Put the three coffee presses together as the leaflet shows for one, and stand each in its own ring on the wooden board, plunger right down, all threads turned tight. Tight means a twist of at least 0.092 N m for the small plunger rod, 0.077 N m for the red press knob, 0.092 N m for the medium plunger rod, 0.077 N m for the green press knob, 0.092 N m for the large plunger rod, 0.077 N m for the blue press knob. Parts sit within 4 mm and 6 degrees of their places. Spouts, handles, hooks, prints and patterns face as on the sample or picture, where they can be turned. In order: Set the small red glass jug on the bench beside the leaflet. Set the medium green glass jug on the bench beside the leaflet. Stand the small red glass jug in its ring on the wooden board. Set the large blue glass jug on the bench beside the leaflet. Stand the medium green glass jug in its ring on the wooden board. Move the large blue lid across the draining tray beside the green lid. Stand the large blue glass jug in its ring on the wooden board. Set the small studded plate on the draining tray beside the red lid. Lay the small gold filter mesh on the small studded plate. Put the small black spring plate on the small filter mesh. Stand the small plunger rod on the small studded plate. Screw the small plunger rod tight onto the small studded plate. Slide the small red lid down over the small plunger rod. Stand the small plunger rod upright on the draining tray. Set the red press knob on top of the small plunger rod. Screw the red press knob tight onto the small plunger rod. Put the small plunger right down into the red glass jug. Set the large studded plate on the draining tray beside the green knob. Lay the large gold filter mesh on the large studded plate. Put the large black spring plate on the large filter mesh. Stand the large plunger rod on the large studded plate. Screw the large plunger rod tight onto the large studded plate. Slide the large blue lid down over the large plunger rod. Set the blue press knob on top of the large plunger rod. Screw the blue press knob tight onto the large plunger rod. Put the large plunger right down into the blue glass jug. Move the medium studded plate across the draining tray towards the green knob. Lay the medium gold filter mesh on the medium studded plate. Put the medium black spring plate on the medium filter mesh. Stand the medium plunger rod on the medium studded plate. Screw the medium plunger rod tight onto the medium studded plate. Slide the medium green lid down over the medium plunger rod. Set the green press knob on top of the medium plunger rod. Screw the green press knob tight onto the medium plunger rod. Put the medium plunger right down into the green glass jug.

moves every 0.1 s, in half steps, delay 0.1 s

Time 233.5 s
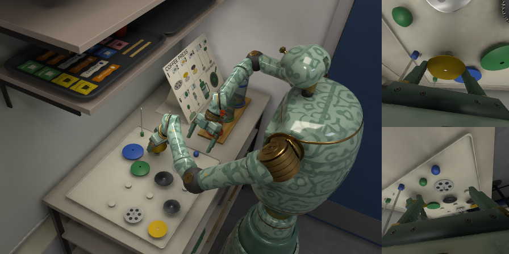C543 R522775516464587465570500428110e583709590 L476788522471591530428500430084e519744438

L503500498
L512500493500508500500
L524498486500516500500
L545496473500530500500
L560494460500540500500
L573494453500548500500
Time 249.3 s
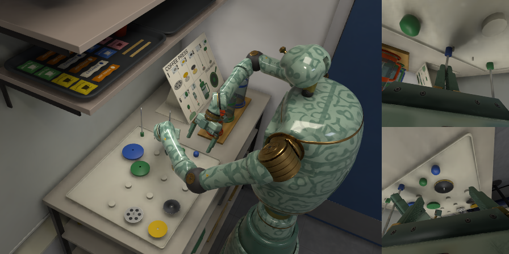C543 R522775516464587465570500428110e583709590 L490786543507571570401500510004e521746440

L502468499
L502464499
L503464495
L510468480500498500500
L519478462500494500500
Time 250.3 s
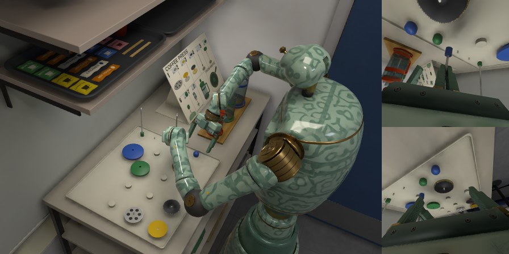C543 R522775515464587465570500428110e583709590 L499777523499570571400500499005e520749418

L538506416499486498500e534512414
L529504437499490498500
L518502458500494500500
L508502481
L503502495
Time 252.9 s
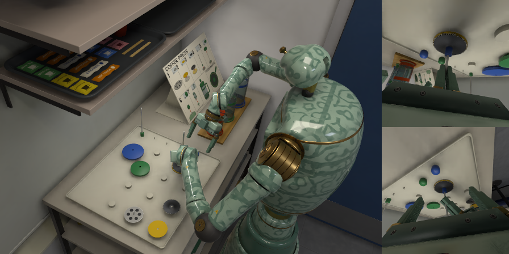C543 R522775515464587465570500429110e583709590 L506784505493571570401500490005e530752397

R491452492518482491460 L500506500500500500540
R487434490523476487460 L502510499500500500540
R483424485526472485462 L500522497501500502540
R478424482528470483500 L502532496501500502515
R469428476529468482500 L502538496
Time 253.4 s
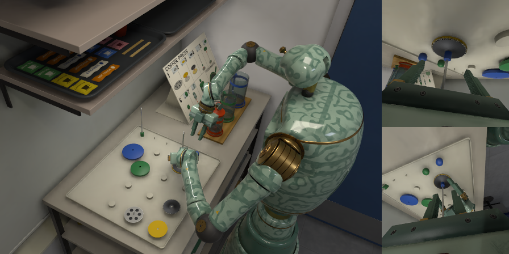C543 R518760513479595476583504444030e574695583 L506788505493571571401500490099e531753397

R462436471529470482500 L500538497
R457444465526470485500 L499534496
R457450465524472486500 L500526497
R466462473519480488500 L502518499
R478476482512488493500 L502510499500500500484
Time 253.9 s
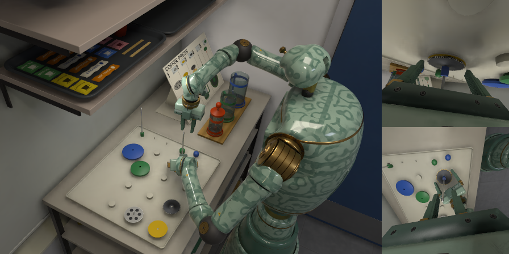C543 R507744505498600496595501469030e560681560 L506796505493570571401500490099e533755397

R489488493506494498500
R497496500 L500502500
hold
hold
L500500500498500501497
hold
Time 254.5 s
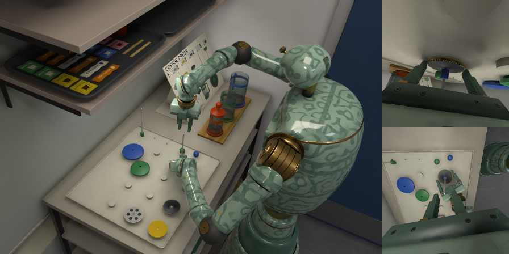C543 R505742503500600500596500473030e557679552 L506797504493570571401500490086e534756397

hold
hold
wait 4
R499502498500492500500
R496506495500480500500
R495512494500464500500
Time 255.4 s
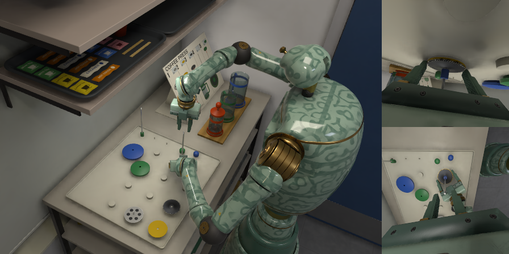C543 R505743503500600500597500476030e557680552 L506797505493570571401500490086e534756397

R495516494499452498500
R495520497500444500500
R498524497500442500500
R499524498500442500500
R500522500500446500500
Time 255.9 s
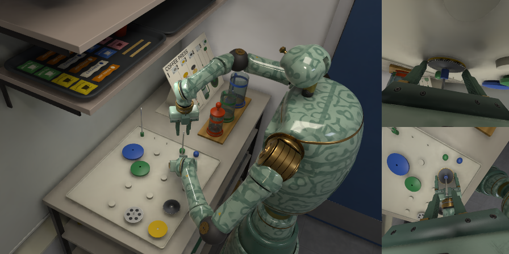C543 R504748502500600500597500523030e556687551 L506797504493570571401500490086e534756397

R500518500500458500500
R502512499500466500484
R500504500500446500500
R500500500500418500500
R500500500500402500500
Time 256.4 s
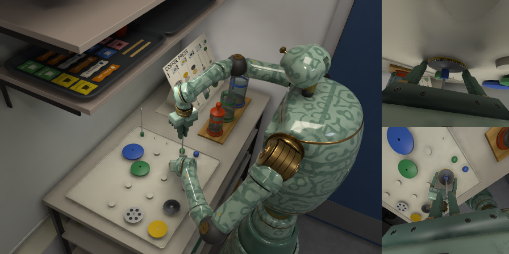C543 R504751502500600500576500565014e556694552 L506797504493570571401500490086e534756397

R500500500500400500500 L503502500500500500500
R500498500500400500500
R500498500500398500500
R502498499500398500500
R500500500500400500500
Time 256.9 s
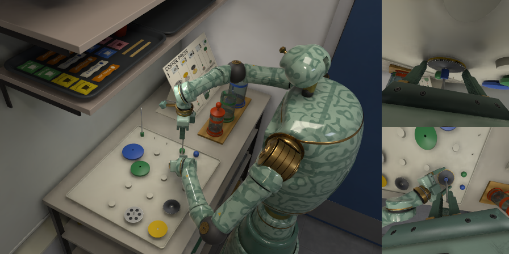C543 R504751502500600500495500600014e556702552 L506797504492570571401500490086e534756397

R499500498500400500500
R500500500502400499500
R500498500502400499500
R502498499499400498500
R502498499500400500500
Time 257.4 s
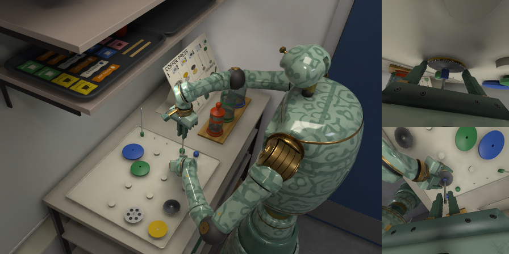C543 R504751502500600500417500556014e556708550 L506797504492570571401500490086e534756397

R500500500500406500486
R500500500500440500500
R500500500500478500500
R500500500501496502500
hold
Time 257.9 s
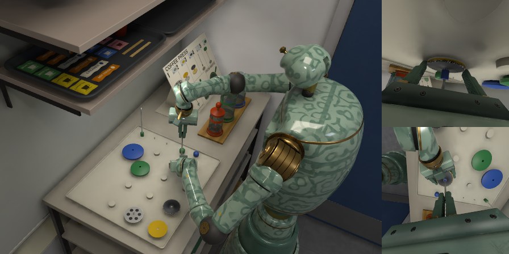C543 R504752502501600500400501505005e557713548 L506797504492570571401500489086e534756397

hold
hold
R498500501501546502500
R498500501501592502500
R500500500500610503500
R500500500500610503500 L500500500
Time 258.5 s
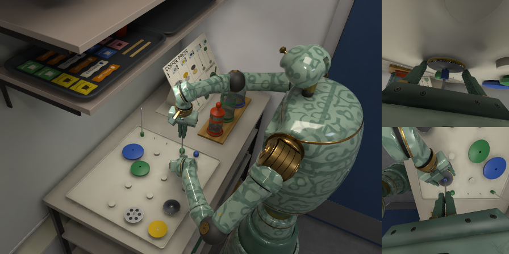C543 R504752502501600500407501537005e556710549 L506797504492570571401499490086e534756397

R502500499501612502500
R502500499501612502500
R502500499500612500500
R502500499500612500500
R502502499500612500500
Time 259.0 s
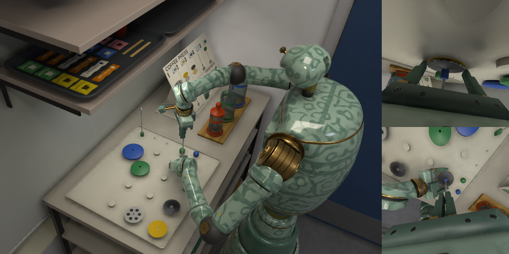C543 R504751502500600501482499598005e556703551 L506797504492570571401499490086e534756397

R503502498498610501500
R503502498498612501500
R503502498497612500500
R502504496497612500500
R500504497498612501500
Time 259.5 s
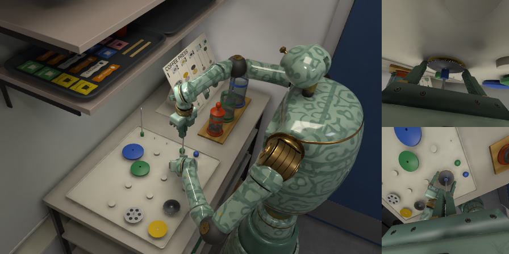C543 R504751503500600501574499567005e556694552 L506797504492570571401499490086e534756397

R500504497498612501500
R500504497500612503500e502466496
R500506497500610503500
R500506497500610503500
R499506498501610502500
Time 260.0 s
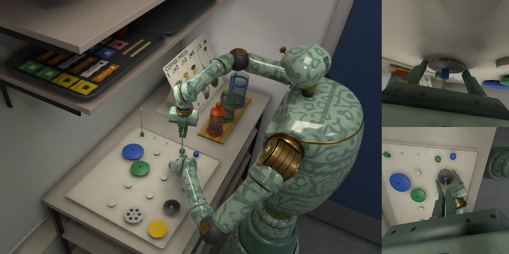C543 R504751502500600500596500472005e556686550 L506797504493570571401500490086e534756397

R499506498501612502500
R499506498500612500500e502466483
R502506499500612500500
R502506499500612500500
R502506499500610500500e499490488
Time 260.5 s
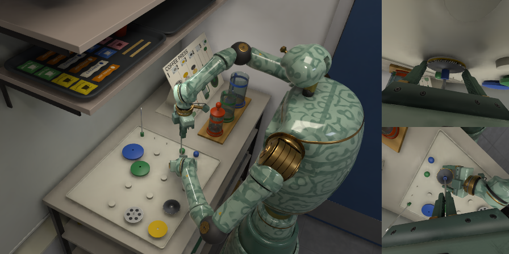C543 R504751502499600500526500404005e557677547 L506797504493570571401500490086e534755397

R500506500500610500500e498504497
R499506498500612500500e497510500
R500506497500612500500e496514501
R500506497498612501500e497510502
R502506499498610501500e499500498
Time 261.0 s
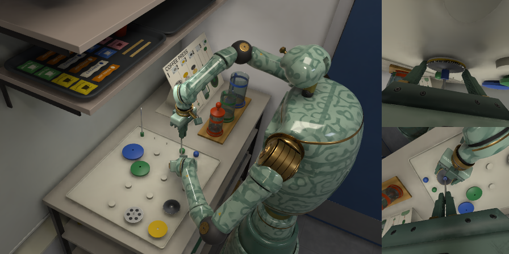C543 R504751502500600501432501427005e557675546 L506797504493571570401500490086e534756397

R502506499498604501500
R502504499498566501500
hold
R500504500500502500500
hold
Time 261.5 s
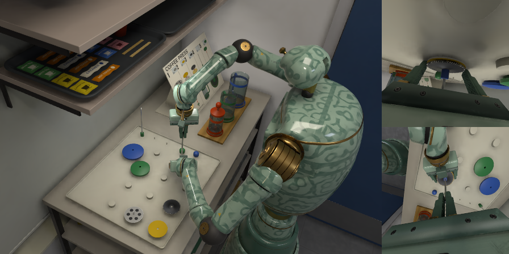C543 R504751502500600500401500488005e557673544 L506797504492571570401500490086e534756397

R500504500500500500510
R500504500500498500509
hold
hold
R502498499500492500500
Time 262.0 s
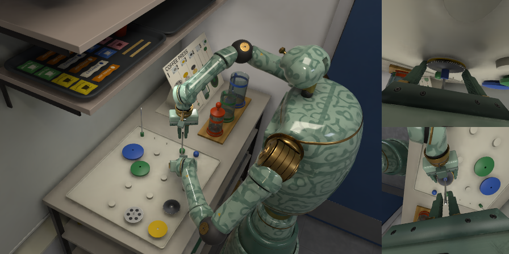C543 R504752502500600500401500488014e557674544 L506797505492570571401500490086e534756397

R502498499500454500500
R499500498500412500500
R500500500499390498500
R500498500499386498500
R500498500499384498500
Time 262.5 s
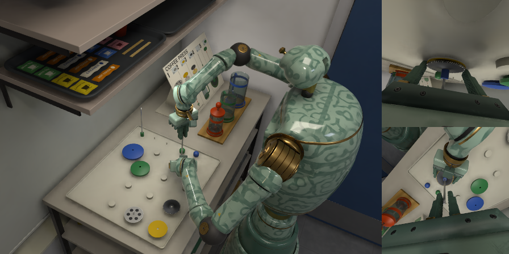C543 R504752502500600500427500432014e556678547 L506797504492570571401500490086e534756397

R502500499499386498500
R500500500500386500500
R500500500500386500500
R500500500499386498500
R500498500499386498500
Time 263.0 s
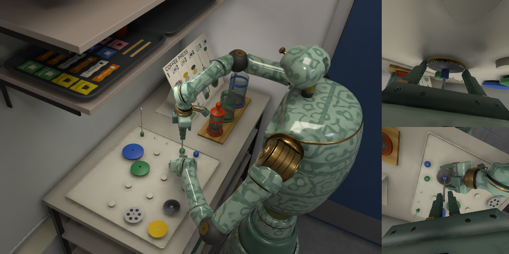C543 R504752502500600500522500403014e556688551 L506797504492570571401500490086e534756397

R500498500500386500500
R502500499500386500500
R502500499500384500500
R500500500500384500500
R500500500500386500500
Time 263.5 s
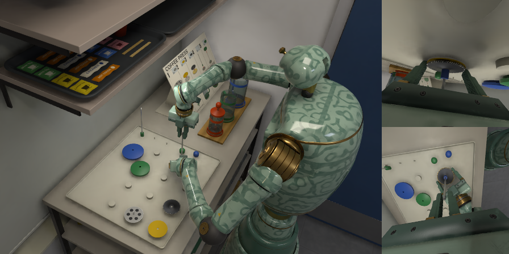C543 R504752502500600500596500471014e556697552 L506797504492570571401500490086e534756397

R500498500502386499500
R502498499502386499500
R502500499500386500500
R500500500500386500500
R500498500500386500500
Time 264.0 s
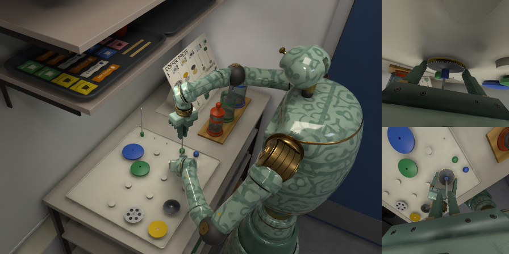C543 R504752502500600500573500568014e556705551 L506797504492570571401500490086e534756397

R499498498500386500500
R499500498500386500500
R500500500500386500500
R500498500500386500500
R502498499500386500500
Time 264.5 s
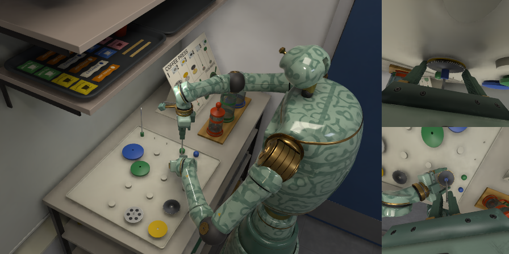C543 R504752502500600500478500598014e556712549 L506797504492570571401500490086e534756397

R502500499500386500500
R500500500500386500500e503512490
R500500500502394499500
R501500502503432500500
R502500499500474500500
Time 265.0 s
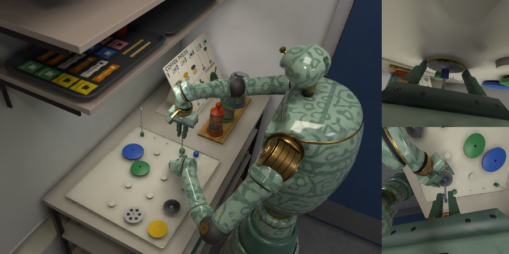C543 R504752502500600500407500536014e557717546 L506797504492570571401500490086e534756397

R500498500
R500498500500500500486
hold
hold
hold
hold
